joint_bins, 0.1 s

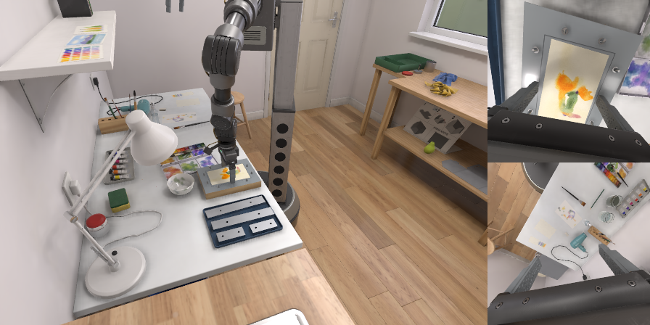R joints 148 14 -126 119 -44 31 -152, 451 -108 566, 15 6 -99, 24 97 10, 110. L joints 26 81 -110 108 -7 -26 -59, 115 519 48, 0 0 -100, 43 -91 0, 110. Torso joints 904. Base. Camera -41 1458 769, 8 -81 -58, -100 -9 0

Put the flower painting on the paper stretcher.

128 128 128 128 128 128 128 255 129 136 129 132 126 131 126 255 128 128 128 128
